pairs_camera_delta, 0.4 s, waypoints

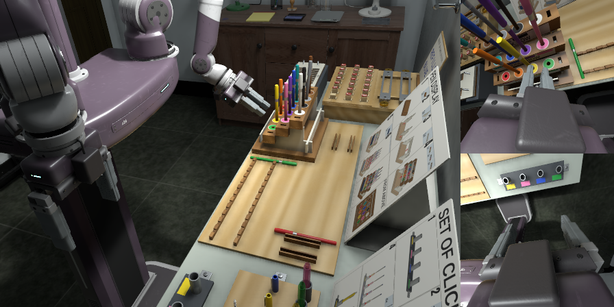R -206 89 547, 7 82 56, -35 55 -76, 94. L 98 -135 1138, 80 59 12, -54 79 -30, 17. Base. Camera 1459, -8 -82 -56

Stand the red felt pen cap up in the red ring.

R: position x=+0 y=-1 z=+0 rotation rx=+0.0 ry=+0.0 rz=-0.1 | L: position x=-1 y=+17 z=-30 rotation rx=+18.0 ry=+17.2 rz=+20.8 grip=+1 | base forward=+0 left=+0 turn_left=+0.0
